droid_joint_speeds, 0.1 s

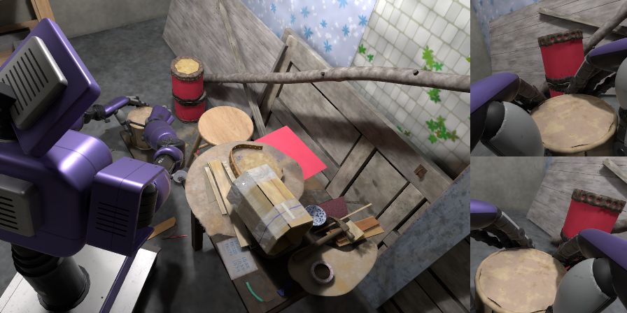R joints 74 -3 -101 32 -3 -20 123, 1047 56 200, 26 38 -89, 97 -10 24, 168, tips 26 -24 214, 36 185 217, 7 165 219, -22 166 213, -49 170 186. L joints 57 10 -40 37 101 -15 -44, 1052 150 199, 25 -50 -83, -94 8 -33, 168, tips 26 20 216, 37 -186 217, 7 -165 219, -22 -166 213, -49 -170 186. Torso joints 133. Camera -388 -710 1925, 61 10 -78, 26 -96 8

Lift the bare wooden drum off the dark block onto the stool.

[0.00, 0.00, 0.00, 0.01, 0.00, 0.00, 0.00, 0.08, 0.000, 0.000, 0.000, 0.000, 0.000, 0.000, 0.000, -0.043, 0.000, 0.000, -0.044, 0.000, 0.002, -0.018, 0.009, 0.00, 0.00, 0.00, 0.00, 0.00, 0.00, 0.00, 0.09, 0.000, 0.000, 0.000, 0.000, 0.000, 0.000, 0.000, 0.043, 0.000, 0.000, 0.044, 0.000, 0.002, 0.018, 0.009, 0.000]
